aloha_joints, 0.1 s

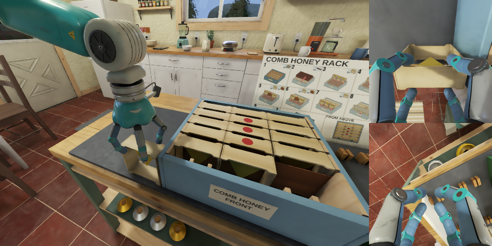R joints 53 100 -69 129 88 -69 21, 316 -424 213, 2 -2 -100, 92 38 1, 22, tips 0 -18 123, 18 0 123, 0 18 123, -18 0 123. L joints 59 65 -80 128 -111 74 37, 324 253 123, -1 0 -100, 77 -64 0, 68, tips 0 40 123, 41 0 123, 0 -41 123, -41 0 123. Torso joints 526. Base. Head 28 34. Camera 154 42 358, 73 39 -56, 48 -88 0
[1.022, 1.135, -1.401, 2.227, -1.942, 1.299, 0.652, 0.54, 0.000, 0.040, 0.123, 0.041, 0.000, 0.123, 0.000, -0.041, 0.123, -0.041, 0.000, 0.123, 0.928, 1.747, -1.198, 2.255, 1.528, -1.196, 0.374, 0.18, 0.000, -0.018, 0.123, 0.018, 0.000, 0.123, 0.000, 0.018, 0.123, -0.018, 0.000, 0.123, 0.526, 0.000, 0.000, 0.000, 0.496, 0.599]

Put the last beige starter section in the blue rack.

[1.022, 1.135, -1.401, 2.227, -1.941, 1.299, 0.652, 0.44, 0.000, 0.035, 0.123, 0.031, 0.000, 0.123, 0.000, -0.030, 0.123, -0.030, 0.000, 0.123, 0.927, 1.747, -1.198, 2.255, 1.528, -1.196, 0.374, 0.17, 0.000, -0.018, 0.123, 0.019, 0.000, 0.123, 0.000, 0.018, 0.123, -0.018, 0.000, 0.124, 0.526, 0.000, 0.000, 0.000, 0.497, 0.599]
